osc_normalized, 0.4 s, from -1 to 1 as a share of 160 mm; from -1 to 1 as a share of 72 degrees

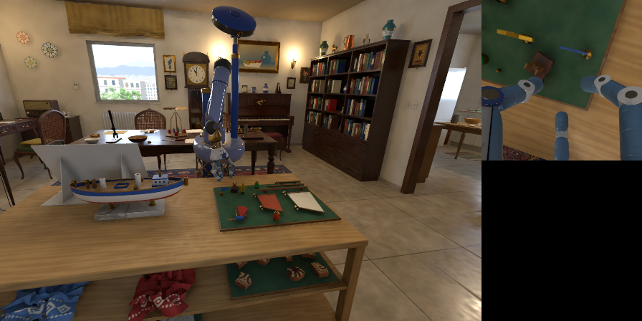R 482 14 85, 18 19 -96, -27 -93 -24, 52, tips 0 -34 146, 30 17 146, -29 17 146. Base. Camera 1521 -104 507, -93 18 -31, 19 98 2

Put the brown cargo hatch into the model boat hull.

[-0.031, 0.218, 0.051, -0.263, -0.157, 0.171, 0.30, 0.000, -0.022, 0.013, 0.038, 0.020, 0.013, -0.038, 0.020, 0.013, 0.000, 0.000, 0.000]
